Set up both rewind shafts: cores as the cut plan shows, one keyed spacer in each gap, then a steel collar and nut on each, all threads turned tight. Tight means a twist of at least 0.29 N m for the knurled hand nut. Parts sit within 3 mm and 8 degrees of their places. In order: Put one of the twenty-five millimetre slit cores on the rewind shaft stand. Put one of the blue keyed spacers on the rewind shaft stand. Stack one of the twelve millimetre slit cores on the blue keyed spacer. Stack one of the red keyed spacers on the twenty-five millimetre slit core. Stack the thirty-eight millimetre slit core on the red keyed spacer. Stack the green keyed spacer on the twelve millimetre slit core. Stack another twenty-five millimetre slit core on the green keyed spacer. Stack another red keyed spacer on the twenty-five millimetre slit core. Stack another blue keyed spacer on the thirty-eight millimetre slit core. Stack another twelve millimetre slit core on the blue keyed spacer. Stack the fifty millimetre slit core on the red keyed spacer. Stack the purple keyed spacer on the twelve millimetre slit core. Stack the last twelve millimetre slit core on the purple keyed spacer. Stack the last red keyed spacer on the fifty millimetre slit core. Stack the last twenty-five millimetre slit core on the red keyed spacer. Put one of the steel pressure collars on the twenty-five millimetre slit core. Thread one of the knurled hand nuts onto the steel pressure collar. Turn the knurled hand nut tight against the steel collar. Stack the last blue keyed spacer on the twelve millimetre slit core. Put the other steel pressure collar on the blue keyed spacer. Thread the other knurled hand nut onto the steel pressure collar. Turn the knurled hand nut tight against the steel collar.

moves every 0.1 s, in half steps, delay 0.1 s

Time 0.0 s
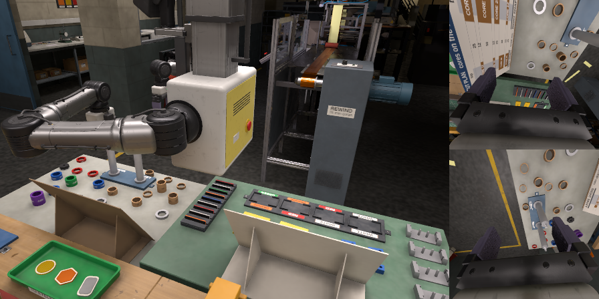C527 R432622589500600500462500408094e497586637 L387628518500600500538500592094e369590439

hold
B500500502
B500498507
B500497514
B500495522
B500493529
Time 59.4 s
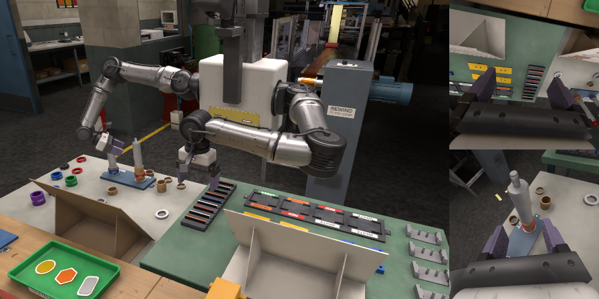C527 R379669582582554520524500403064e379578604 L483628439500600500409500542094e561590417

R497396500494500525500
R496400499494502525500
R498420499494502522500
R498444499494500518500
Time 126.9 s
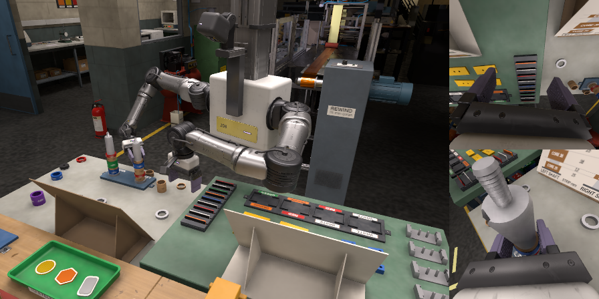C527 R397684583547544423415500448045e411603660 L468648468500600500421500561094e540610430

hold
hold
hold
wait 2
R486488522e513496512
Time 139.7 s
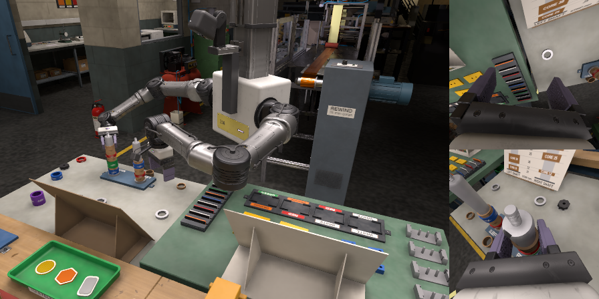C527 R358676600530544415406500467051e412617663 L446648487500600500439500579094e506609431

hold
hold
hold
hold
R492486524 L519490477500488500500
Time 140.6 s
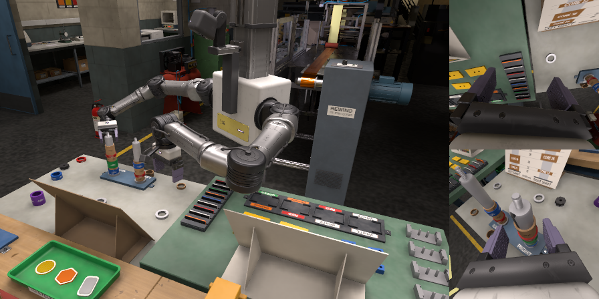C527 R354670610530544415406500467064e413616664 L455643477500600500426500567094e516608426

R522418534 L571456420500464500500
R542410511 L572454421500464497500
R546408499 L571454423500464497500
R548410493e552466548 L569452422500466500500
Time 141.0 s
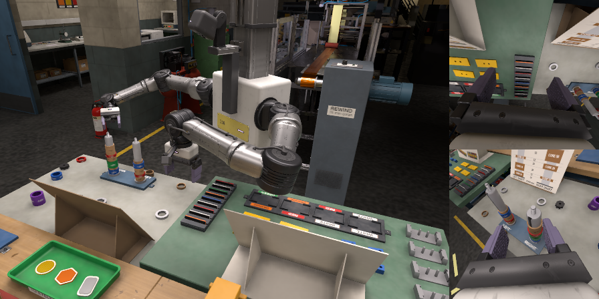C527 R359653617529544415406500467064e420608672 L470634461500600500411500546094e536604419

R548416493e552476540 L571454420500466500500e599474490
R550442492498500499500 L572460421501466498500
R545468493 L572464419498466499500
R528492496 L572478419498470499500
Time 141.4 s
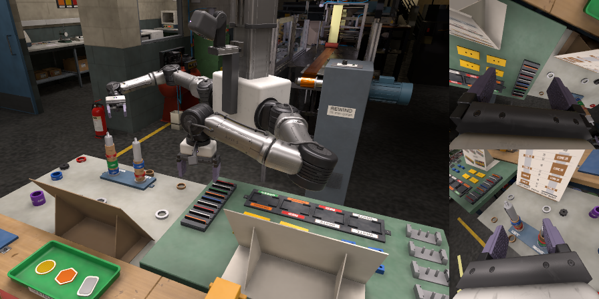C527 R369639615529544415406500467064e430602681 L485625445500600501403500523094e557600417

L569486422500472500500
L557494435500476500500
L544498450498482499500
L524500473
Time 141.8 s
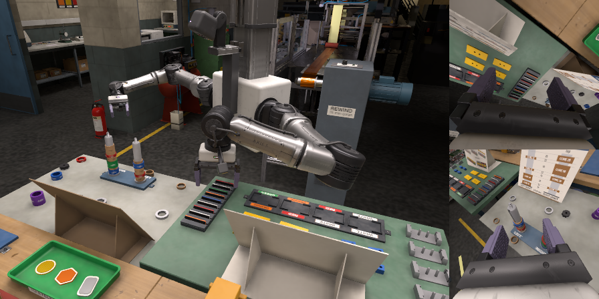C527 R371638615529544415406500467064e433601682 L498622430500600500400500504094e574600419

L509500491500496500500
L500500500
L498500499500500500500
hold
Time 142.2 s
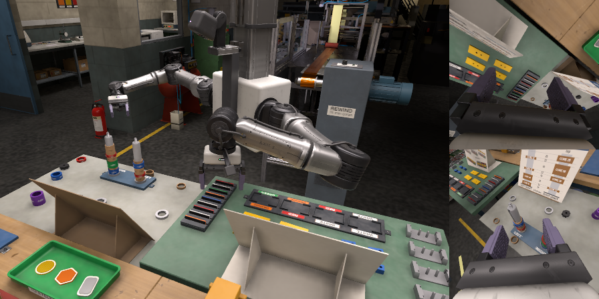C527 R371638615530544415406500467064e433601682 L500622428500600500400500501094e578600420

hold
R500498500 L499500502
R500490500e500492500 L499492502e500486500
R500474500e500476500 L500476500e500472500
R500458500e500458500 L500458500e500456500
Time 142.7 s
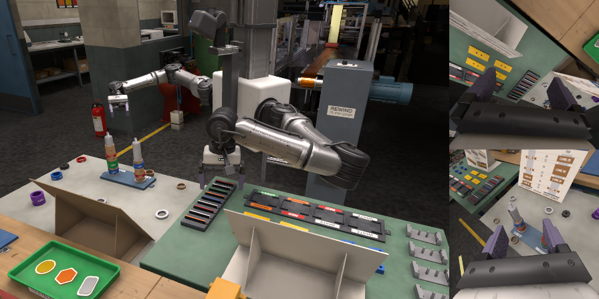C527 R371637615530544415406500467064e433601682 L500622428500600500400500501094e578600420

R500448500e500450500 L500448500e500450500
R500442500e502450501 L500440500e497448500
R500448500e502454501 L500448500e497454500
R500456500e500460500 L500458500e498460499
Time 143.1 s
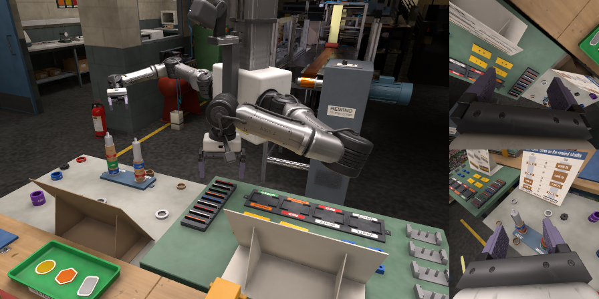C527 R371627615530544415406500467064e433592682 L500612428500600500400500501094e578590420

R500462500e500458500 L500464500e500458500
R500472500e498460499 L500472500e503462500
hold
hold
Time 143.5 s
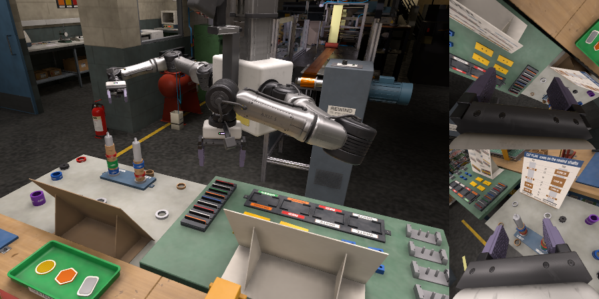C527 R371619615530544415406500467064e433583682 L500604428500600500400500501094e578581420

hold
L500496500
hold
B501500502
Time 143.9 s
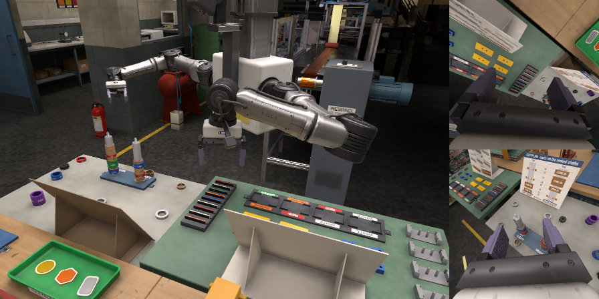C527 R371619615530544415406500467064e433582682 L500604428500600500400500501094e578581420

B507504510
B518510524
B530516540
B541521553
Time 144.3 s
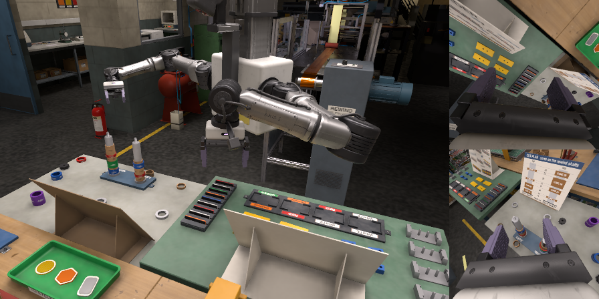C527 R369619608532544416406500465064e428582676 L503604425500600500400500498094e580581418

B550524564
B557524572
B562523576
B564520577
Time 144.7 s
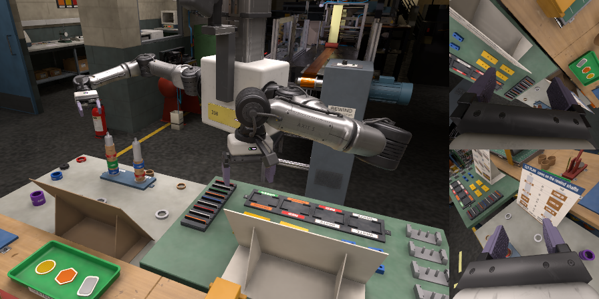C527 R354619560546544423414500449064e401582638 L518604403500600500402500481094e596581410

B562516574
B557511568
B549507558
B539504546
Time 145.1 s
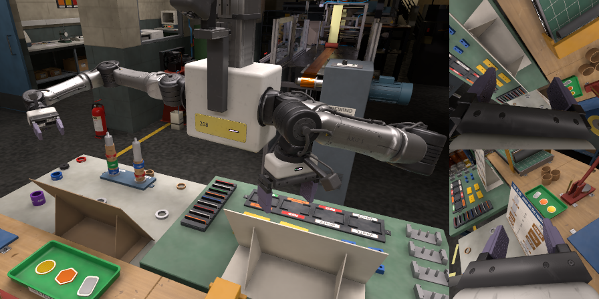C527 R344619500561544434427500432064e373582587 L536603381500600500408500461094e611581405

B527502532
B513500516
R501500506
hold
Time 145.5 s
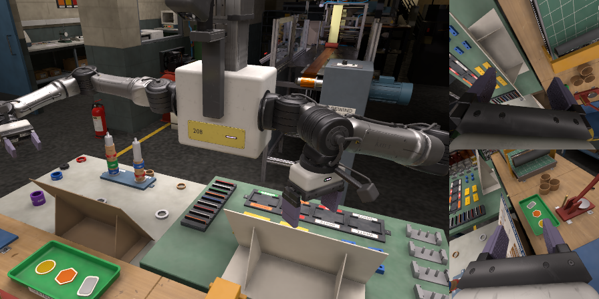C527 R341619472568544441434500425064e361582562 L545603373500600500412500452094e617581405

hold
hold
hold
hold
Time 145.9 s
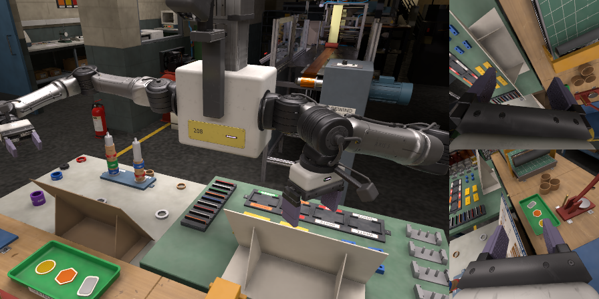C527 R341619474567544441434500425064e362582563 L545604374500600500412500452094e617581405

hold
hold
hold
R498500499501504498500
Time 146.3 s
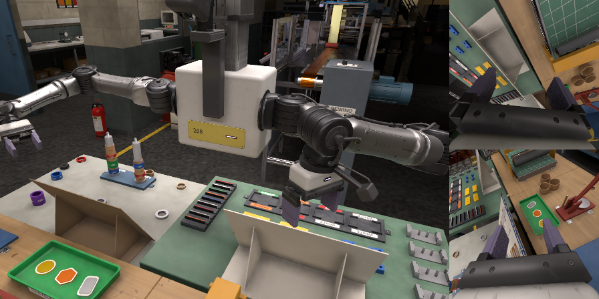C527 R341619474567544441434500425064e362582563 L545604374500600500412500452094e617581405

R494502498501510496500
R490504497501518491500
R484504498503524490500
R480504497504532488500e511482515
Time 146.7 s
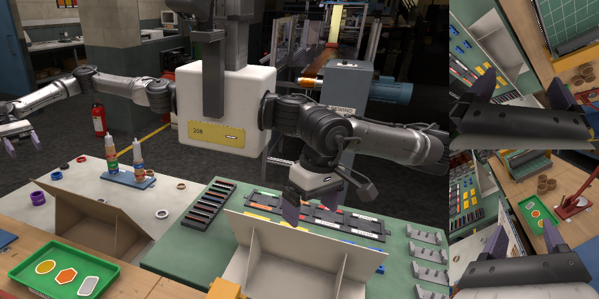C527 R340619473565542437429503430064e362582563 L545604374500600500412500452094e617581405

R474506498506538485500e511474515
R467510501507546480500e511472515
R458510504508552479500e513472517
R451510509511556478500e514470518
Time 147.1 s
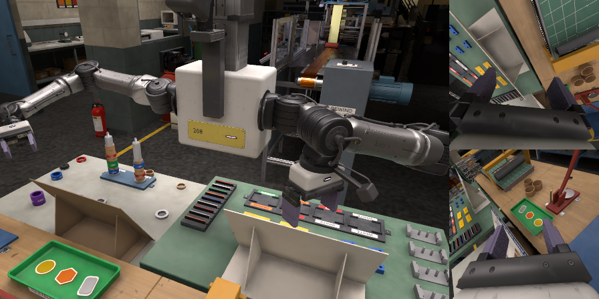C527 R335621473551539423414514451064e364578566 L545604374500600500412500452094e617581405

R444512516512562477500e514464515
R435516524513566475500e515460513
R429520533516570475500e514452508
R427522543519574474500e515446503
